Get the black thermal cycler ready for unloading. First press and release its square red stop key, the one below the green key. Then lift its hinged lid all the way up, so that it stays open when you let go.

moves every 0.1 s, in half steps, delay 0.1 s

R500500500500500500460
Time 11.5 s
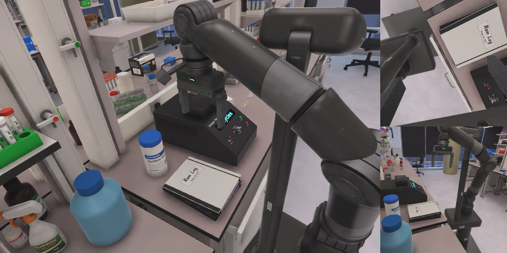C534 R499580378500600500428500570110e563572318

R504504479501500502460e520498486
R512510446503498505460e552498467
R523516417506496506500e567508437
R533520402506498506500e571520419
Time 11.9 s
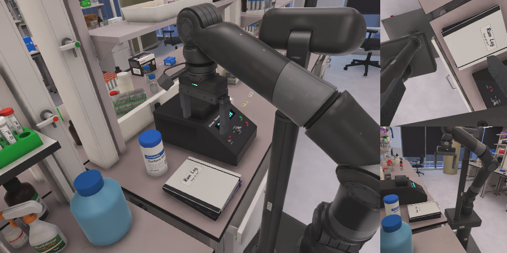C534 R501582371497600501427497569105e568571315

R543520396507498508460e584524418
R554518399507496508460e590530421
R561518403507496508460e587538423
R566518408506498506460e593538433
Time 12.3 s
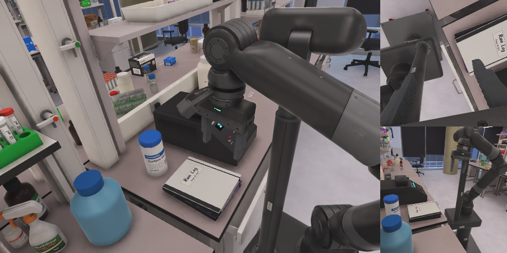C534 R510586350492599506426490567069e584576298

R575516414504498507460e589548434
R580516418505496509460e575562426
R584516422507496508460
R591516430506498506462
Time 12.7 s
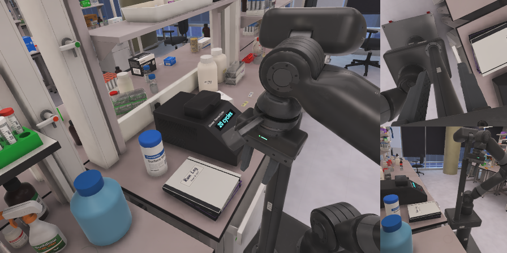C534 R525590333486598510426483565033e601587283

R599516447506498506500
R604516464506498506500
R608516494506498506500
R606516523506498506500e580544494
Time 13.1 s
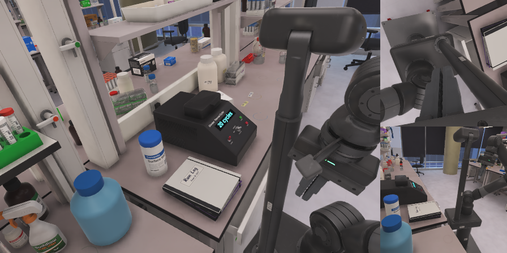C534 R546593323480597514426476563000e617601272

R600516552506496506500e575530509
R589514573506496506500e565518515
R575514588506498506500e552508521
R564516597506498506500e543498526
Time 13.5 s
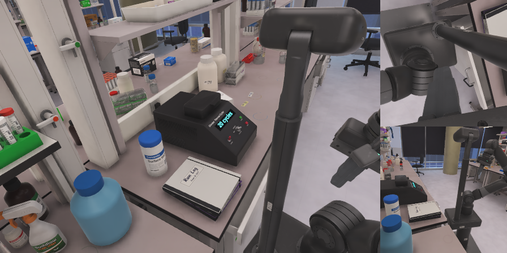C534 R563596332476596517426471560000e632608272

R551516607508498505500e533488529
R540516611508498505500e526480533
R529518615506500506500e519472535
R519520619506500506500e512466540
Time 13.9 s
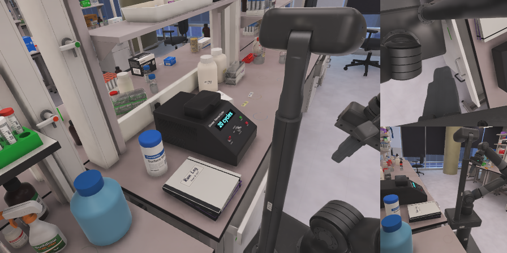C534 R576600355470593520426464557000e640607278

R508520620508498505500e505460544
R501522620508498505500e500454547
R497522620508498505500e494452550
R492524621506498506500e493448555
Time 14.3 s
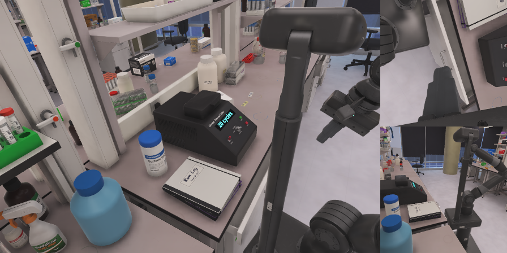C534 R578605379466591523427459555000e643599287

R488524621506498506500e489446560
R485526620508500505500e484446563
R484526619508500505500e481446567
R481528618506498506500e477446572
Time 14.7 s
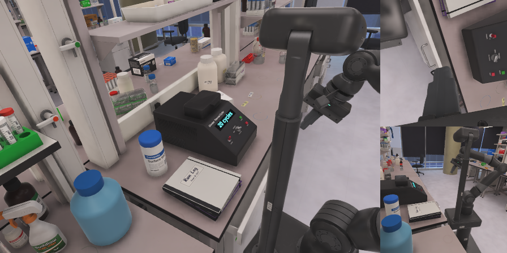C534 R576611402462589525428454552000e641589299

R481530618506498506500e473448576
R479532617508500505500e470450578
R479534617508500505500e465452583
R477538615506498506500e460454586
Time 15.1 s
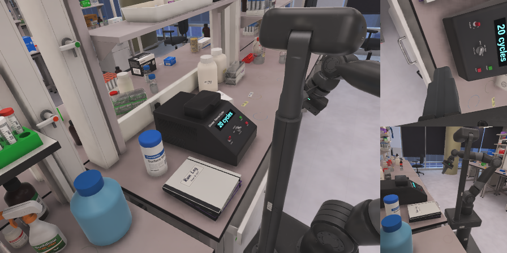C534 R572617425458586528429450550000e636578315

R476542614506498506500e455456589
R473546611506500506500e448460589
R472550610505500504500e440464591
R471554605505500504500
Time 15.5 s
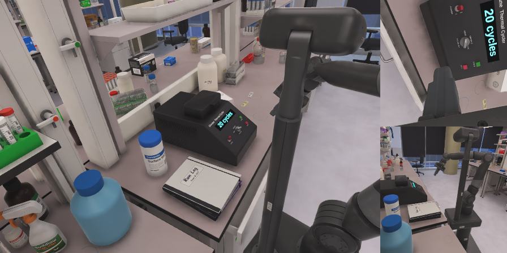C534 R568625445454584529430446547000e628569333

R471560601506498503500
R469566597505498504500
R471566584504500502500
R475556568
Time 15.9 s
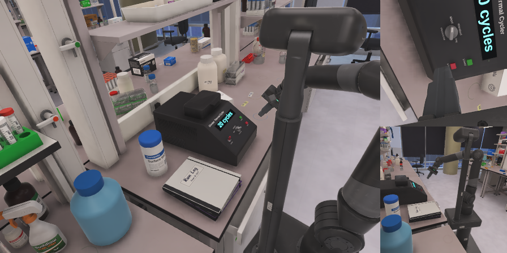C534 R562639467451582530432443545000e611563352

R486538543504500500500
R494518522
hold
R498498501
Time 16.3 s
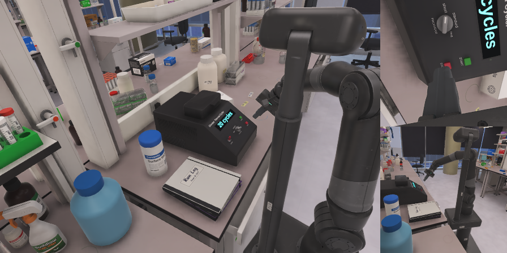C534 R560646474451581532432442544000e590562361

hold
R496516516
R491544545e405516559
R484566560500500500500
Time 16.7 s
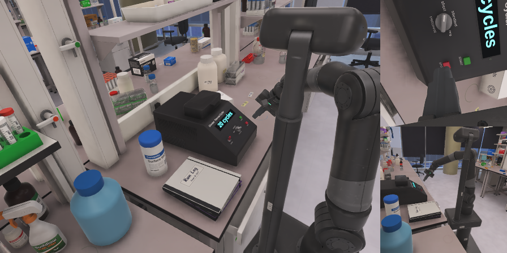C534 R559648476451581532432442544000e588563363

R484566556
R481552539
R481538523
R484528512
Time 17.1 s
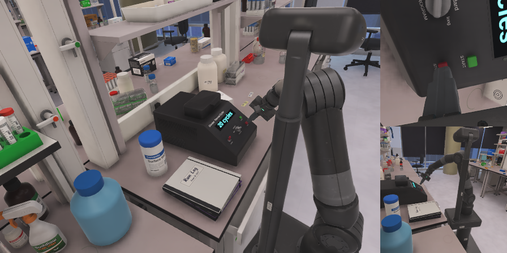C534 R556660486451581532432442544000e569568377

R486522508
R491514505
R491514505
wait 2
R503494498
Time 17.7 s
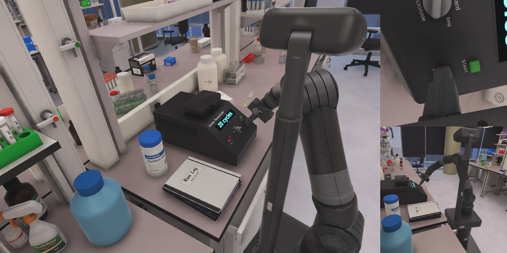C534 R555662487451581532432442544000e567570380

R513472490501500502500e517490478
R502446480508500514500e545478457
R483430475518500527500e569472443
R461428477522500533500
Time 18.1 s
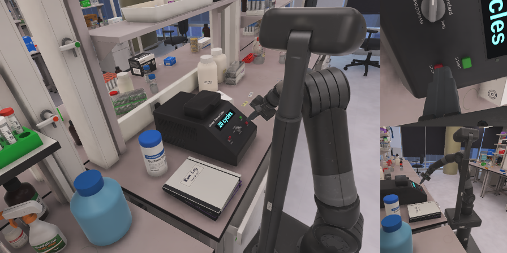C534 R555655485446577535435436542000e571567376

R445434481523500535500
R433442484521500536500
R428448489521500536500
R423454495523500535500
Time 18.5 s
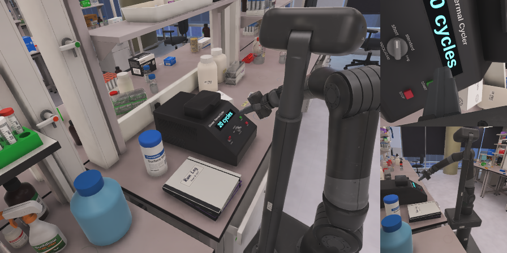C534 R543643481430555545454417530000e584563366

R421460500522500533500
R429474505520500530500
R440488512515500526500
R465494511510500517500
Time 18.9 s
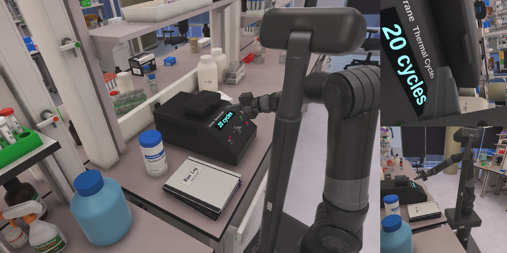C534 R528636482421532552473405517000e583563366

hold
R500498500
hold
R497502502
R481506511
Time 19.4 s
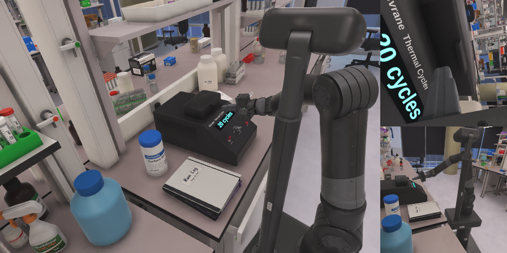C534 R525636483419526553478403514000e579564368

R463510524e454512520
R458506527
R462498522
R476482514
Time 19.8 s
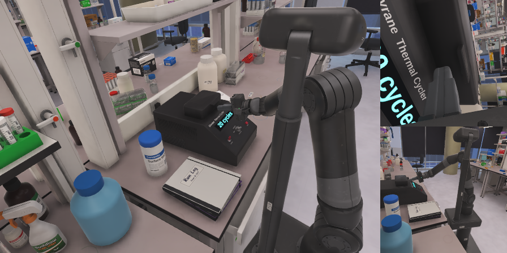C534 R519637487419526553478404514000e572566372

R484468509
R489452509499500498500
R482438513497500495500
R472430519495500491500
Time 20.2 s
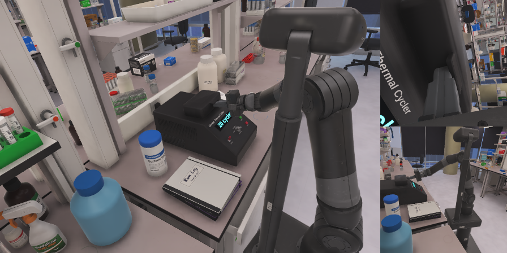C534 R515633489419526553478404515000e572566371

R465428523493500488500
R454430529491500484500e478504502
R446434534491500484500e458512511
R436446540491500484500e442520523
